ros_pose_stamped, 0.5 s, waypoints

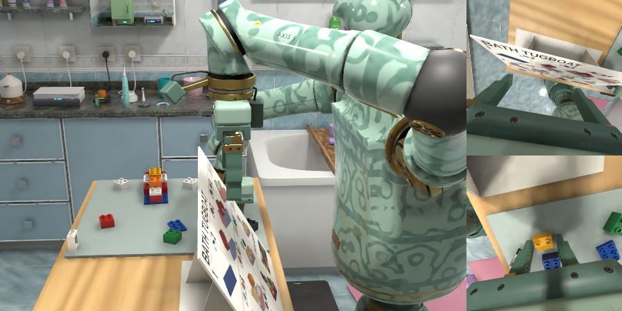R 390 -64 29, 0 1 -100, 100 4 0, 41. L 405 295 314, -1 1 -100, 0 -100 -1, 110. Base. Camera 452 1025 619, -6 -93 -35, -100 7 0
right_pose: {position: {x: 0.3896, y: -0.0645, z: 0.0294}, orientation: {x: -0.694, y: -0.720, z: -0.002, w: 0.001}}
right_gripper: {position: 0.0410}
left_pose: {position: {x: 0.4053, y: 0.2951, z: 0.3139}, orientation: {x: -1.000, y: 0.000, z: 0.003, w: 0.003}}
left_gripper: {position: 0.1100}
base: {forward: 0.0000, left: 0.0000, turn_left: 0.000}

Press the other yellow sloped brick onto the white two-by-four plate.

right_pose: {position: {x: 0.3901, y: -0.0648, z: 0.0531}, orientation: {x: -0.693, y: -0.721, z: -0.001, w: 0.001}}
right_gripper: {position: 0.0195}
left_pose: {position: {x: 0.4052, y: 0.2951, z: 0.3139}, orientation: {x: -1.000, y: 0.000, z: 0.000, w: 0.000}}
